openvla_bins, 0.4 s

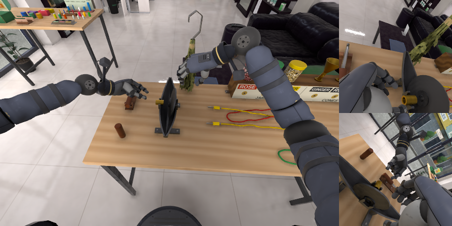R 82 -120 561, -14 40 91, -99 -10 -11, 44, tips 15 17 124, 21 76 125, 4 76 125, -13 77 122, -27 79 109. L -109 -83 627, 86 43 28, -3 58 -82, 21, tips 15 -21 124, 15 -72 126, 7 -43 72, -10 -41 62, -22 -40 57. Base. Camera 589, 0 -64 -77

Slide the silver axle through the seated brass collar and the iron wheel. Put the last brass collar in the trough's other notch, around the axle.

128 128 128 128 128 128 117 128 128 128 128 128 128 128 128 128 128 128 128 128 128 128 127 127 127 128 128 128 56 128 128 128 128 128 128 128 128 128 128 128 131 128 128 130 128 128 128
